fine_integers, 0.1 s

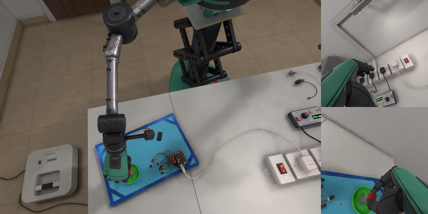R 567 -651 80, 1 -1 -100, 90 -43 1, 4, tips 15 33 124, 16 60 125, 7 46 63, -10 43 56, -22 42 51. L 563 -20 342, 0 0 -100, -100 0 0, 96, tips 15 12 123, 21 -106 124, 4 -106 125, -13 -107 122, -28 -104 102. Base. Camera 665 -532 687, -42 12 -90, 37 93 -5
56652,-65058,7986,26486,16690,72,405,1517,3346,12388,1560,5951,12529,687,4553,6277,-1005,4307,5580,-2182,4177,5105,56348,-1964,34248,22212,-22214,-4,9600,1507,1198,12309,2110,-10565,12424,396,-10619,12530,-1255,-10691,12154,-2814,-10438,10222,0,0,0

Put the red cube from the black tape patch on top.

56654,-65076,7925,26490,16691,65,0,1573,3495,12340,1609,5810,12485,680,4470,6352,-1017,4335,5555,-2129,4132,5076,56349,-1992,34247,22214,-22214,-3,9600,1505,1197,12309,2112,-10565,12424,395,-10619,12530,-1256,-10691,12154,-2815,-10438,10222,1,1,0
